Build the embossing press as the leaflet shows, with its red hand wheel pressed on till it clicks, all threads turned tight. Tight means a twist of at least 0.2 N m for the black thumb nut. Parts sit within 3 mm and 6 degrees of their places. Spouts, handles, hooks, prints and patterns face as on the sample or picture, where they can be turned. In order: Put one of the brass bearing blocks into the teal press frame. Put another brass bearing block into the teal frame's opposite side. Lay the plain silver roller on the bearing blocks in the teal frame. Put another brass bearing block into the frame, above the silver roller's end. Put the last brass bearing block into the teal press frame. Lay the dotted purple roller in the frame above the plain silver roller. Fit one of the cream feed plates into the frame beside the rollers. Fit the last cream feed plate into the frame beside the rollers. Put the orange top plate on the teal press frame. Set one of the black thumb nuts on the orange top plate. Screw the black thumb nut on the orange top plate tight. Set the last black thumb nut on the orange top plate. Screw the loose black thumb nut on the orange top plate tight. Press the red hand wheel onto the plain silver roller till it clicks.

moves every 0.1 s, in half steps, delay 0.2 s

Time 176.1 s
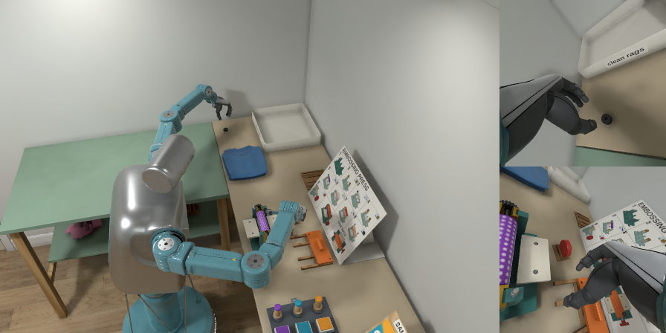C541 R535840541499600501553500585061t515504625i524568625m506590625e493793454 L450839742500600500426500433039t515480625i524426626m506426626e394795667

R536500481500538500500t500512500m500488500
R537500480497538499500t500511500m500488500
R534500480497538499500t500510500m500495500
R534500480500538500500t500504500m500496500
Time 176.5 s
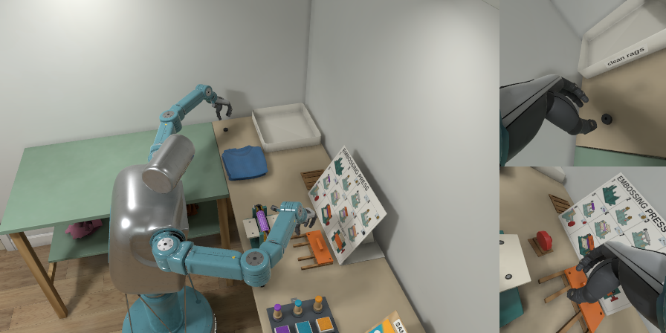C541 R542840536499600501575500567040t515516624i524568625m506575625e493790454 L450839742500600500426500433039t515480625i524426626m506426626e394795667

R537498480500536500500t500504500
R537498480499536498500t500504499i500497500m500496499
R534502482499536498500t500502500i500499500m500499500e503492519
R528514484499532498500i500501500e503500515
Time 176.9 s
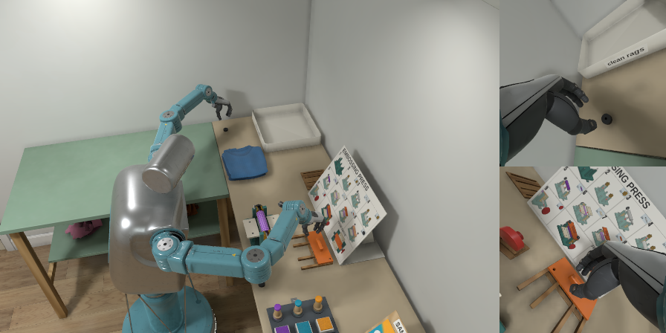C541 R550840532499600501590501543029t515524624i524568625m506568626e494790457 L450839742500600500426500433039t515480625i524426626m506426626e394795667

R523526487499524498500e503506515
R512528492500512500500i500501500
R503520498
R500514500
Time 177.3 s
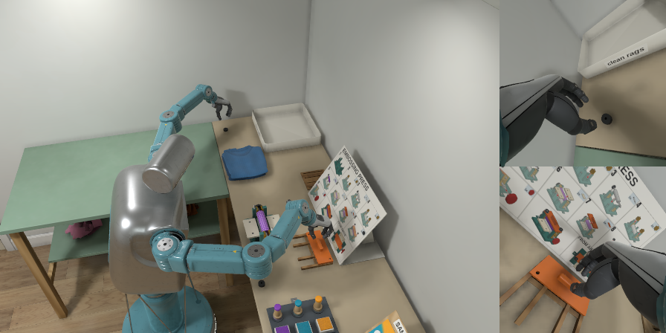C541 R556842529500600500598500522026t515526624i524567625m506567625e494790460 L450839742500600500426500433039t515480625i524426626m506426626e394795667

R500508500
R500504500
hold
hold
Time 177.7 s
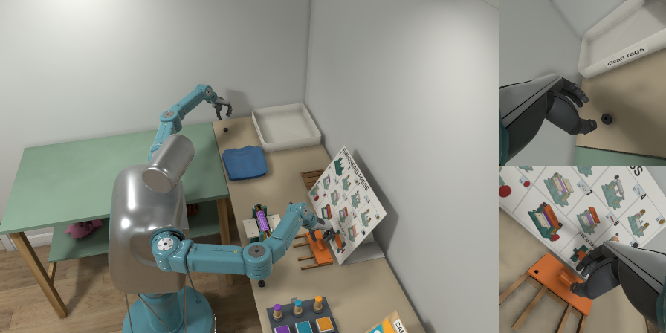C541 R557846528500600500598500520026t515526624i524568625m506567625e494791461 L450839742500600500426500433039t515480625i524426626m506426626e394795667

hold
R500508500
R500518500500502500500
R500526500
R501528502
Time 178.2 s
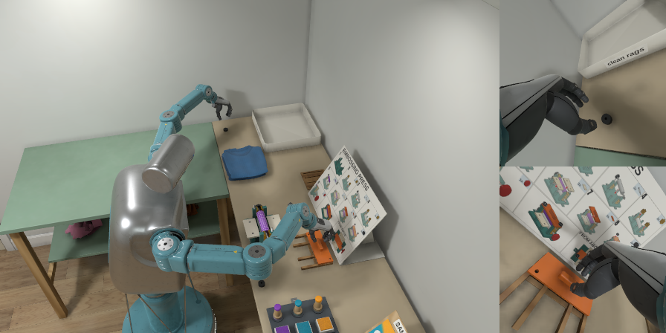C541 R557846528500600500598500520026t515526624i524568625m506567625e494791461 L450839742500600500426500433039t515480625i524426626m506426626e394795667

R500524500
R500518500
R498510501
R500506500
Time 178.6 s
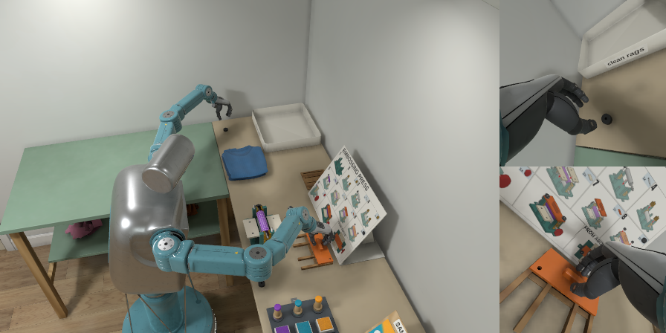C541 R557852528500600500598500520026t515526624i524568625m506567625e495794461 L450839742500600500426500433039t515480625i524426626m506426626e394795667

hold
hold
R500500500
hold
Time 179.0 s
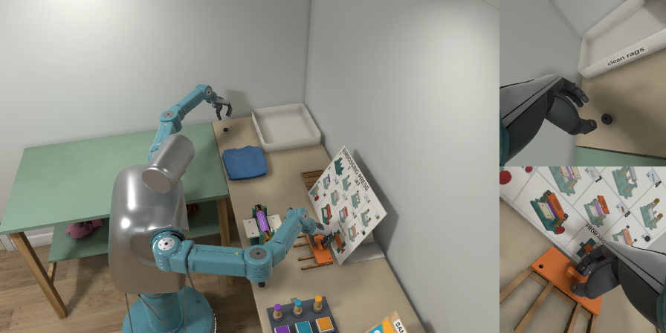C541 R557853528500600500598500520026t515526624i524568625m506567625e495795461 L450839742500600500426500433039t515480625i524426626m506426626e394795667

Rt500503500i500497500m500497500
Rt500505500i500495500m500495500
Rt500505500i500495500m500495500
Rt500505500i500495500m500494500
Rt500505500i500495500m500495500
Rt500504500i500495500m500494500
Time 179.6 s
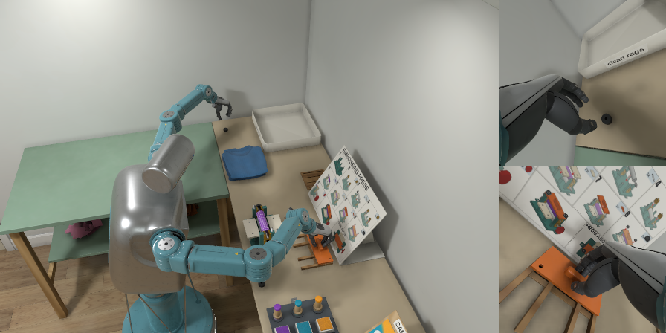C541 R557853528500600500598500520018t515530624i524563625m506563626e495795461 L450839742500600500426500433039t515480625i524426626m506426626e394795667

Rt499500500i500495500m500499500
Rt500505498i500498499m500498498
Rt501512496i499496498m500495497
Rt502519493i498494497m499492496
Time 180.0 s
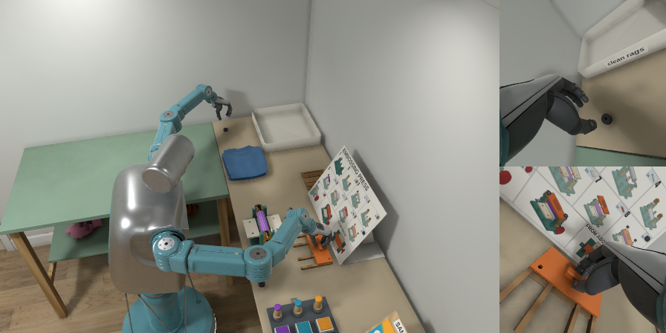C541 R557853528500600500598500520012t515532625i524559626m506559626e495795461 L450839742500600500426500433039t515480625i524426626m506426626e394795667

Rt502519493i498492497m499491496
Rt502518494
hold
hold
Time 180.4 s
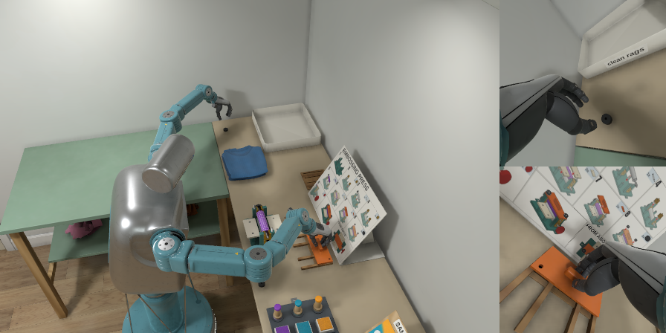C541 R557853528500600500598500520009t515535624i523559625m506559625e495795461 L450839742500600500426500433039t515480625i524426626m506426626e394795667

R500488500
R498474501
R491450504
R479432509e498460497
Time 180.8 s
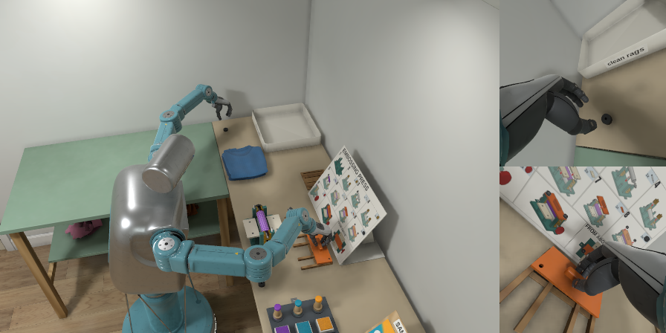C541 R557852528500600500598500520009t515535624i523559625m506558625e495795461 L450839742500600500426500433039t515480625i524426626m506426626e394795667

R453432519
R428444529498500501500
R414452533
R411454535
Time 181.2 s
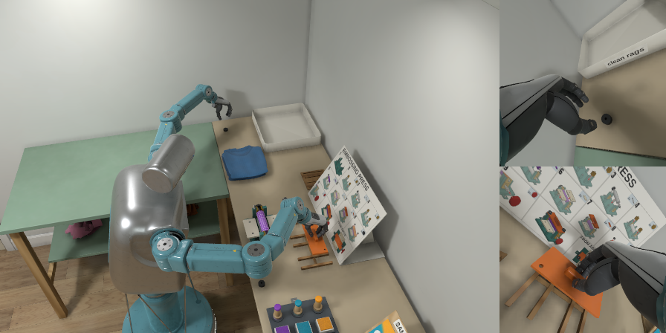C541 R550840531500600500598500520009t515535624i523559625m506558625e494788460 L450839742500600500426500433039t515480625i524426626m506426626e394795667

R409456536e496464512
R409456536e496462519
R409456536e496464527
R409456536e495466529
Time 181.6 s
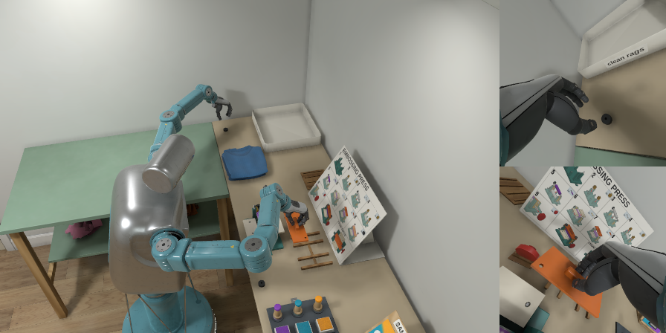C541 R531830539500600500598500520009t515535624i523559625m506558625e493782461 L450839742500600500426500433039t515480625i524426626m506426626e394795667

R411456535e494464538
R414460533e494468538
R425474528e494474538
R441492523498500501500e496484534
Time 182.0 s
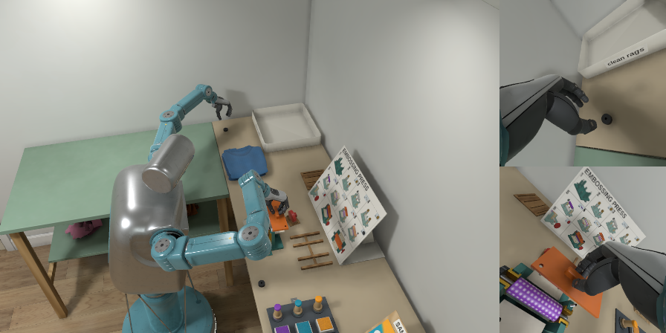C541 R511821546500600500598500520009t516535624i523559625m506558625e492774467 L450839742500600500426500433039t515480625i524426626m506426626e394795667

R466516513e501502523
R486532507e505514511
R496532501e505514504
R498522501e504512499
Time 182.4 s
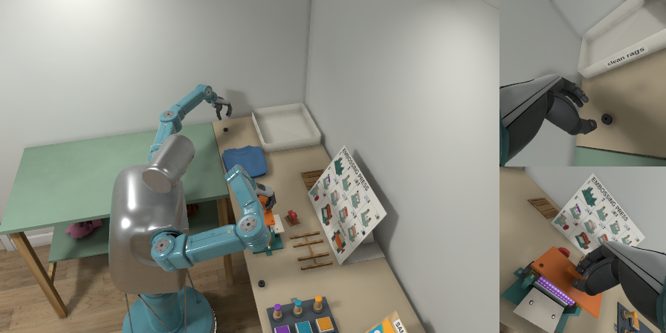C541 R501821550500600499598500519009t516535624i523559625m506558625e491771473 L450839742500600500426500433039t515480625i524426626m506426626e394795667

R501510502t501517494e502504499
R500506500
hold
hold
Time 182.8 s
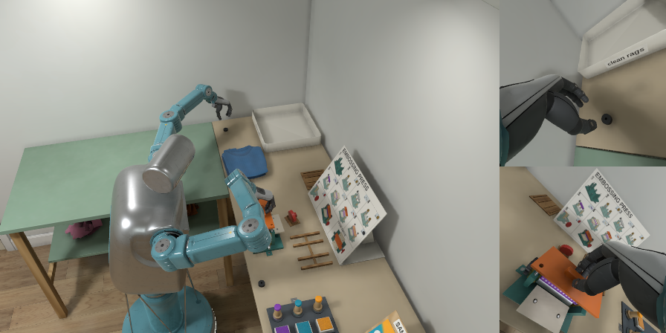C541 R501826550500600499598501520009t515535624i523559625m506558625e492773474 L450839742500600500426500433039t515480625i524426626m506426626e394795667

hold
R499506498502496499500
R499514496503494498500
R499520496503494498500
R499522498
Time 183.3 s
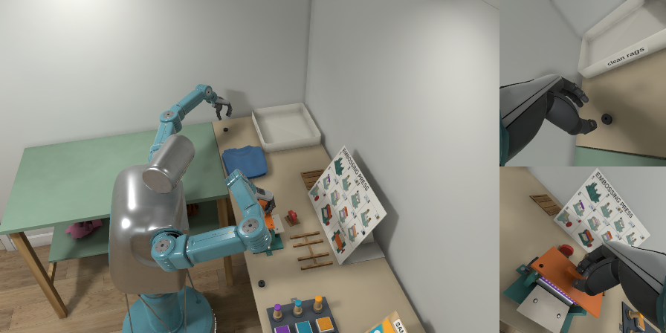C541 R500827550500600499598500521009t515535624i523559625m506558625e492774474 L450839742500600500426500433039t515480625i524426626m506426626e394795667

R498520501
R500518500
R500512500
R500506500
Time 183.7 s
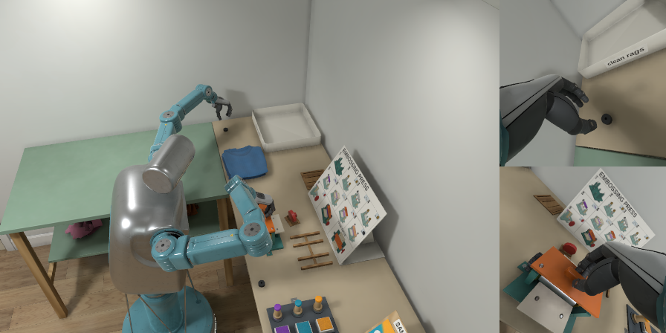C541 R500831550501600501597499523009t515535624i523559625m506558625e493777472 L450839742500600500426500433039t515480625i524426626m506426626e394795667

hold
hold
R500500500t500513496i499493498m500494498 L498508501t500499500i500501500m500501500
Rt500504499i500498499m500498499 L497520502
